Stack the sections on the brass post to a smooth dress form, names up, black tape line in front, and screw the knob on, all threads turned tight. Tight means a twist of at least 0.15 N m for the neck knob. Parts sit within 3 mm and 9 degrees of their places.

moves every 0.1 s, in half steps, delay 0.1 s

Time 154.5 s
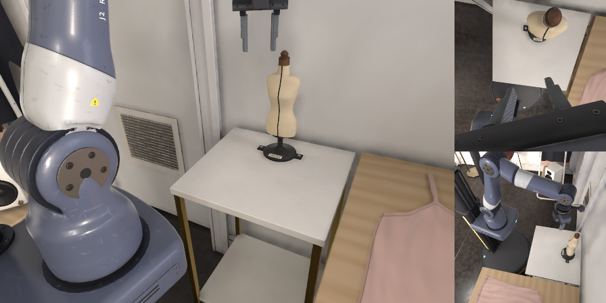C532 R513540427500600500600500495050e461463362

done
